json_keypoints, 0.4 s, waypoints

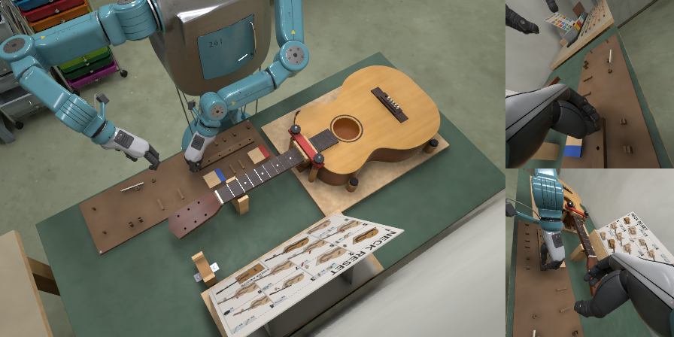R 366 -401 204, 0 0 -100, 77 64 0, 41, tips 15 19 125, 24 74 126, 6 74 125. L 360 -253 32, 0 0 -100, -50 87 0, 0, tips 15 -39 124, 24 -54 126, 6 -55 125. Base. Camera 919 -389 1089, -38 24 -89, 52 85 0
{"right": {"points": [365.6, -400.3, 323.8, 342.9, -420.2, 203.8, 389.2, -381.3, 203.8], "thumb": [14.9, 18.9, 124.6], "index": [24.3, 74.4, 125.7], "middle": [6.3, 74.3, 125.5]}, "left": {"points": [359.7, -252.8, 151.9, 354.6, -244.3, 31.9, 364.9, -262.0, 32.0], "thumb": [15.5, -39.2, 124.3], "index": [24.0, -54.2, 125.6], "middle": [6.2, -55.2, 125.3]}, "base": [0.0, 0.0, 0.000]}

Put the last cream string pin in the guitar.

{"right": {"thumb": [14.7, 18.9, 124.6], "middle": [6.3, 74.4, 125.0]}, "left": {"points": [359.7, -252.8, 173.5, 354.8, -244.5, 53.5, 364.8, -261.8, 53.5], "thumb": [15.4, -42.1, 123.4], "index": [24.0, -53.8, 125.5], "middle": [6.2, -54.0, 124.4]}}
